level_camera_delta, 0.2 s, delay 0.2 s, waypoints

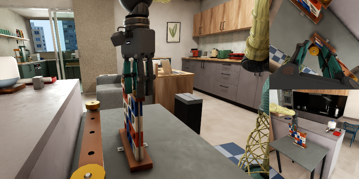R 7 96 400, 0 100 0, -60 0 80, 42. Base. Camera 350, -1 24 97, 100 3 0

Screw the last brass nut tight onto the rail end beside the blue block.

R500499500500395500500 B500500500
